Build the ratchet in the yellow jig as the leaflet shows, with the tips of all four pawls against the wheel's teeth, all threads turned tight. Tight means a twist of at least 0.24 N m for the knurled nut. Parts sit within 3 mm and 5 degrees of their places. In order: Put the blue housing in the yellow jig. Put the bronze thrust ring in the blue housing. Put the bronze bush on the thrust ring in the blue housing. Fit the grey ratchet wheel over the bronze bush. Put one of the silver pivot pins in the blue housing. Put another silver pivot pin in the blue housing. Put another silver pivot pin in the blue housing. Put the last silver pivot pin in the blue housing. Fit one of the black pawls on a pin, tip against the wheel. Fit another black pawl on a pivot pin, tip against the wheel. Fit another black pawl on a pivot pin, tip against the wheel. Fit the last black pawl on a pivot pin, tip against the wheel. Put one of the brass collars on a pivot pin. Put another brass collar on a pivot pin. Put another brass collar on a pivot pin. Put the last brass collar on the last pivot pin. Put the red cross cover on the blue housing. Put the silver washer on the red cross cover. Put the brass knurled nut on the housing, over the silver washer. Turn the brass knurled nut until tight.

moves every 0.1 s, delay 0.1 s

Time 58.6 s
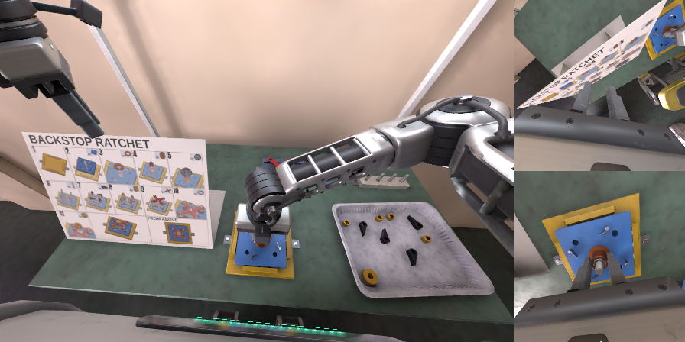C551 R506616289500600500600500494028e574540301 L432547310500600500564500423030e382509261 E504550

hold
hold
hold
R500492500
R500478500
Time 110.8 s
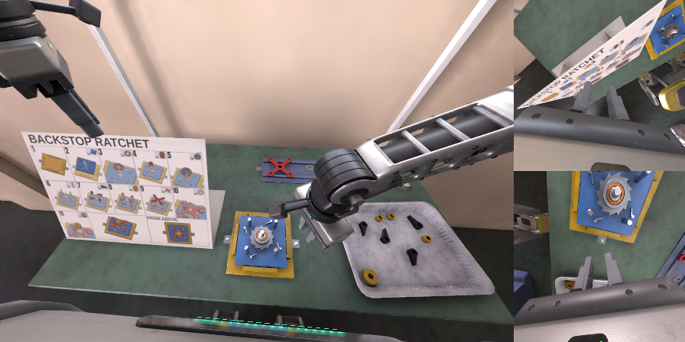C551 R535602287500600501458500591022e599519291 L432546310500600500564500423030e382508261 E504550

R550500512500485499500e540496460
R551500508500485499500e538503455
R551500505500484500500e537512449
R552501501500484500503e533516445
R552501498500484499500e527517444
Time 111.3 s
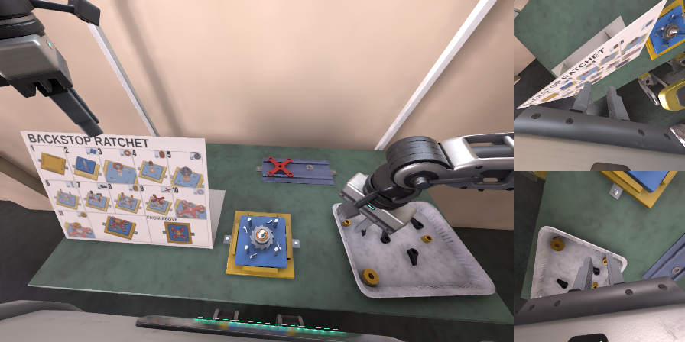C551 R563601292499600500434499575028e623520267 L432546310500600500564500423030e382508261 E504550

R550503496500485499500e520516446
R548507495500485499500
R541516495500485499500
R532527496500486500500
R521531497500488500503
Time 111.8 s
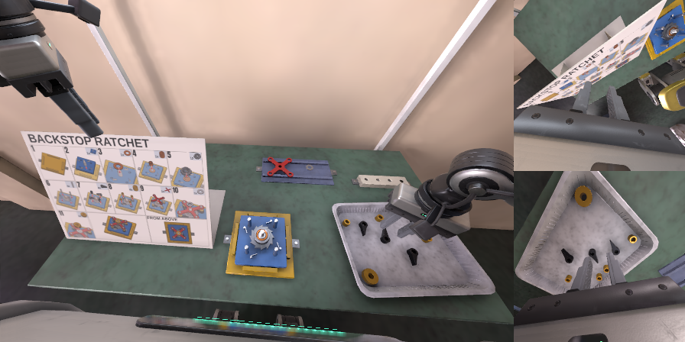C551 R588607290500600500416500554028e633528240 L432546310500600500564500423030e382508261 E504550

R511528499500490499500
R503519499500494499500
R500508500
hold
R500500500500500500500
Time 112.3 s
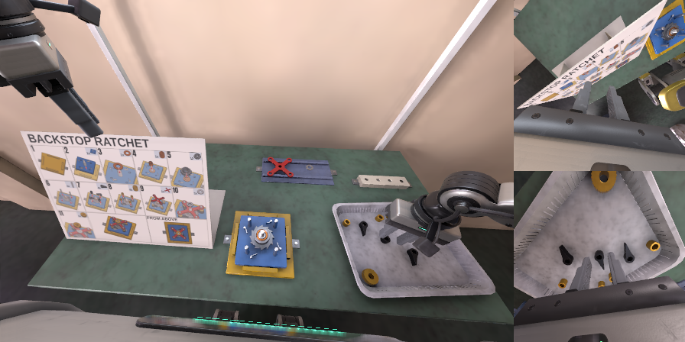C551 R592617289500600500410500543031e633530239 L432546310500600500564500423030e382508261 E504550

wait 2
R500506500
R500513500e499505503
R501516499500499500500e498507503
R500513500e499506503
R500508500
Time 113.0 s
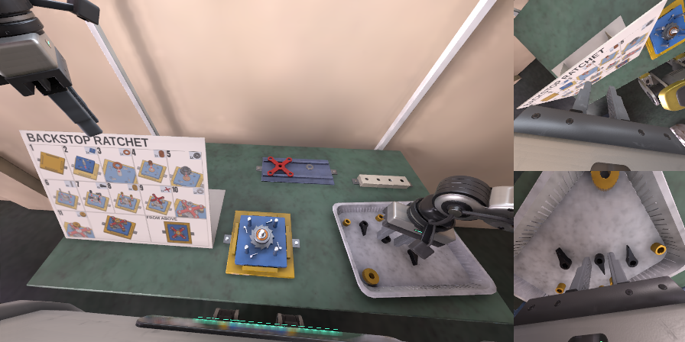C551 R592621289500600500410500543031e633532241 L432546310500600500564500423030e382508261 E504550

hold
hold
R500499500500500501469
hold
R500500500
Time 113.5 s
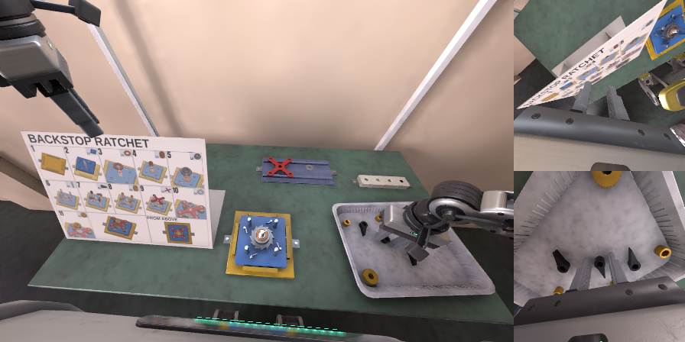C551 R592624289500600500409500542031e633533241 L432546310500600500564500423030e382508261 E504550

hold
hold
hold
R500486500500501500500
R498472500500502500500
R491463499500507500500
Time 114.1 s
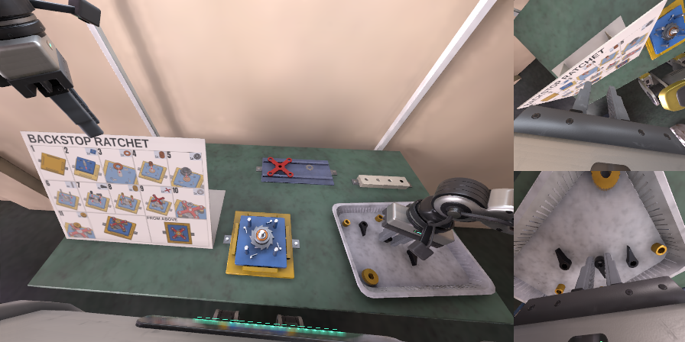C551 R592619289499600500410499543019e633533240 L432546310500600500564500423030e382508261 E504550

R482461499500512500500
R470467498499515500500
R459477497499515500500
R453487496500515500500e493495541
R450493496500515500500e487495549
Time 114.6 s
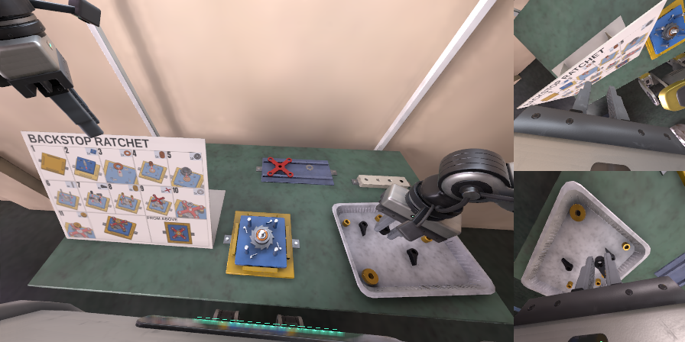C551 R577603288500600500423500563019e633530243 L432546310500600500564500423030e382508261 E504550

R449497496500516500500e482497554
R448500496500516501500e475501556
R448500496500516501500e469502556
R449500495500516501500
R449500495500516500500
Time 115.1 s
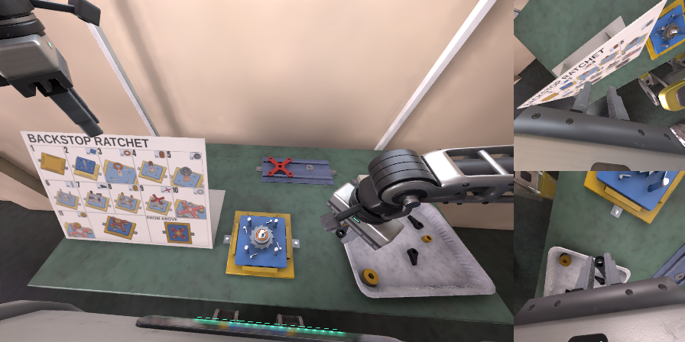C551 R549602285500600500444500583019e620529272 L432546310499600500564501423030e382508261 E504550

R449500496500516500500
R448500496501516501500
R448500496501516501500
R448500496500516501500e445509527
R449500496500516500500e445508522
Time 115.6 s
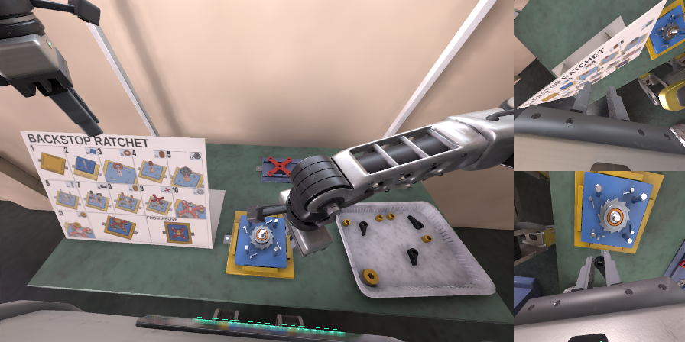C551 R521602282500600501471499596019e593535295 L432546310499600500564501423030e382508261 E504550

R450502495500516500500e445509516
R453504495500515501500e450509510
R464509497501512501500
R478513499501508501500
R491509499500504500500
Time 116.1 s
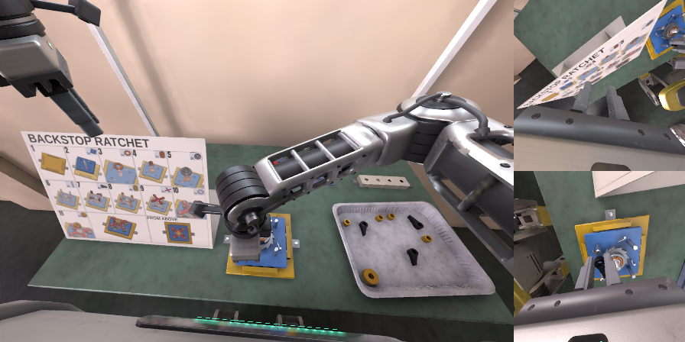C551 R497605280500600501497499600019e566539303 L432546310500600500564500423030e382508261 E504550

R498503500
hold
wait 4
R500501500
R500503500
R500505500
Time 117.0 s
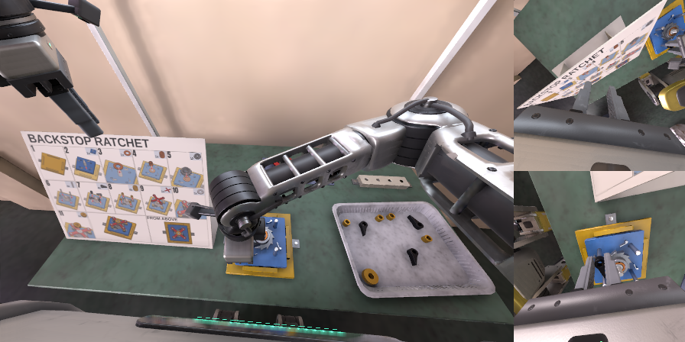C551 R496607280500600501499499600019e563541302 L432546310500600500564500423030e382508261 E504550

R500506499
R500506499
R500505500
R500505500500499501500
R500505500
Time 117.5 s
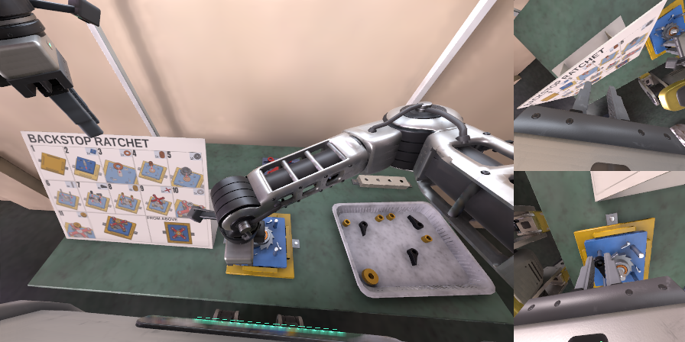C551 R496610280500600501499499600019e563543302 L432546310500600500564500423030e382508261 E504550

R500505500
R500506500
R500506500
R500505500
R500505500
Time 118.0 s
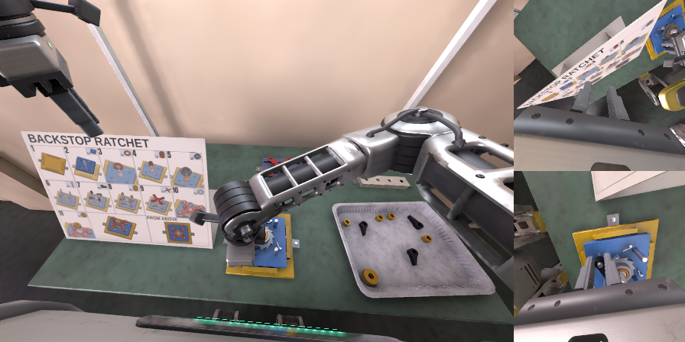C551 R496613280499600501498499600019e563545302 L432546310500600500564500423030e382508261 E504550

R500505500
R500506500
R500506500
R500505500
R500503500
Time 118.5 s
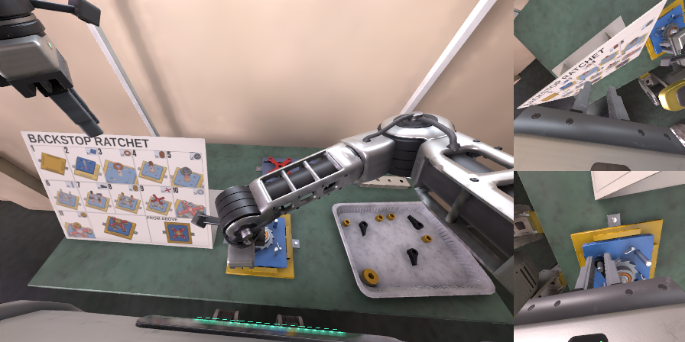C551 R496616280499600501498499600019e563546301 L432546310500600500564500423030e382508261 E504550

R500502500500499500500
R500501500500498500500
R500501500500498500500
R500501500500498500500
R500501500500498500500
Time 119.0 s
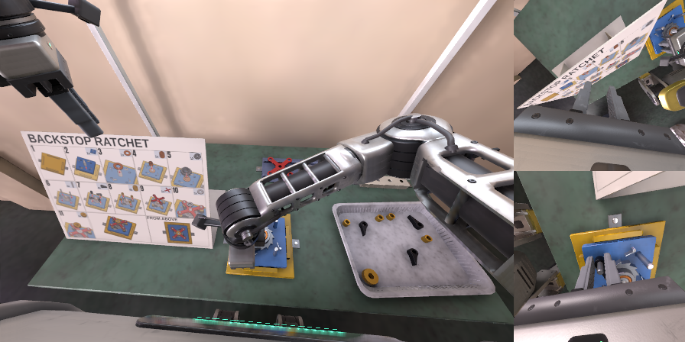C551 R496617280499600501496499600019e563547301 L432546310500600500564500423030e382508261 E504550

R500501500500498500500
R500502500500498500500
R500502500500498500500
R500501499500498500500
R500501500
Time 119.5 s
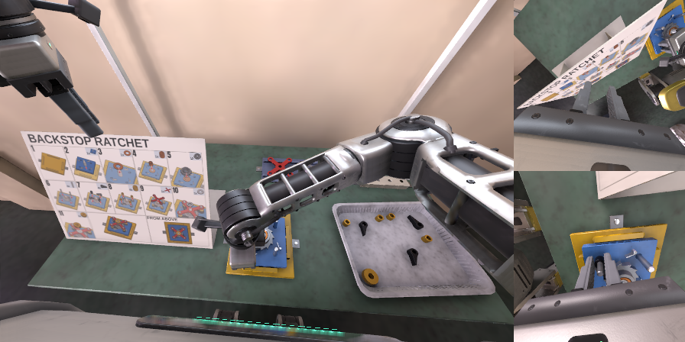C551 R496618280499600501492499600019e563547301 L432546310500600500564500423030e382508261 E504550

R500501500500499500500
hold
hold
R500500500500500500510
R500500500500500500507
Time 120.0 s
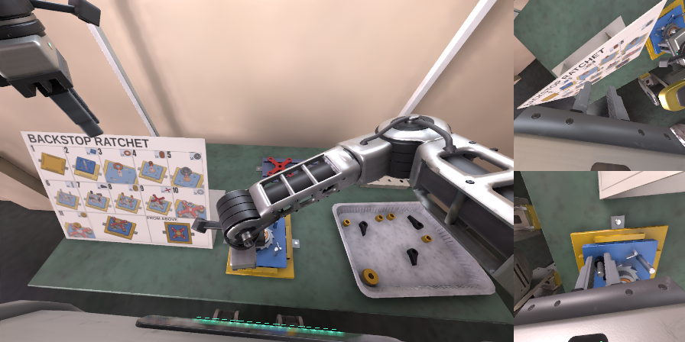C551 R496618280499600501490499600023e563547301 L432546310500600500564500423030e382508261 E504550

hold
hold
R500493500
R500480500
R502469500500499500500
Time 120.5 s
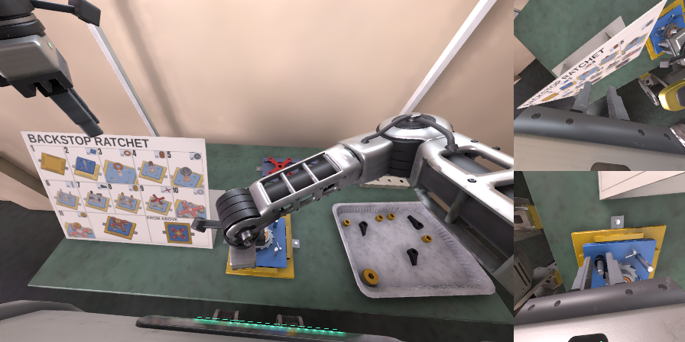C551 R496616280499600501490499600026e563546301 L432546310500600500564500423030e382508261 E504550

R504466501500498500500
R516472503500496499500
R533482507499492499500
R546491510499489500500
R551497510500487500500
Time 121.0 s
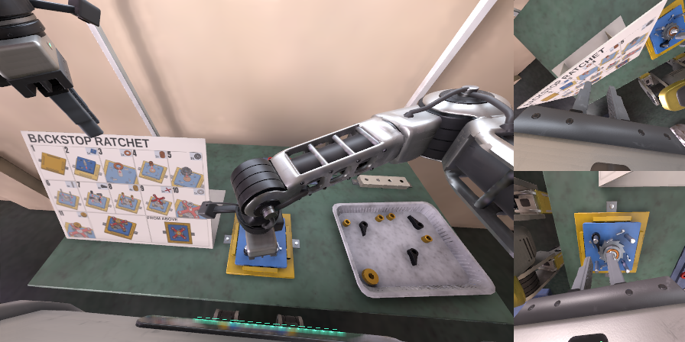C551 R506602282500600500481500598026e572537302 L432546310500600500564500423030e382508261 E504550

R552499510500487500500
R551499510500487500500
R552500508500488499503
R552501507500488499500
R553501505500487500500
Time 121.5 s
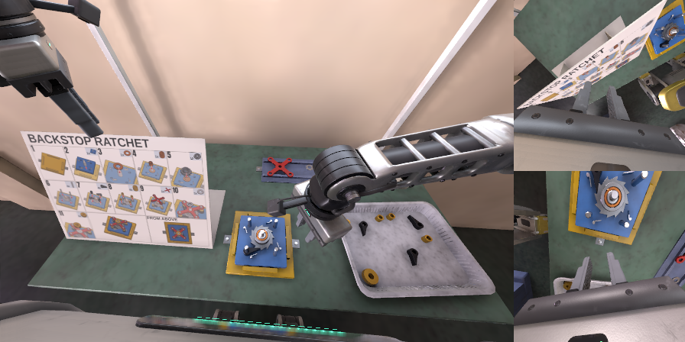C551 R534601287499600501458499591029e603532290 L432546310500600500564500423030e382508261 E504550

R553500503500487500500e544491452
R553500501500487499500
R553500499500487499500
R553500498500487499500
R553500496499488499500
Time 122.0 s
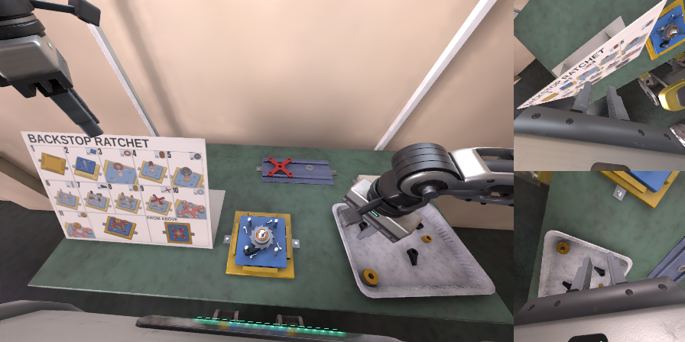C551 R563601288499600500438499578029e626529262 L432546310500600500564500423030e382508261 E504550

R553500495499488499500
R553500493500487499500
R552503492500487500500
R551508492500487500500
R546516493500487499503
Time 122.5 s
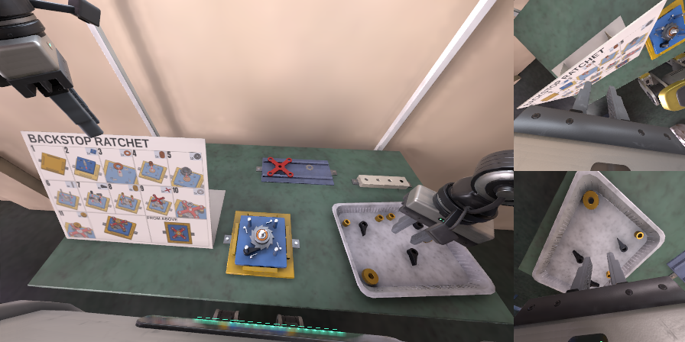C551 R592602285499600500421499562029e634531231 L432546310500600500564500423030e382508261 E504550

R538526495500487499500
R527530496500489499500
R514528498500492499500
R504520499500495500500
R501509500
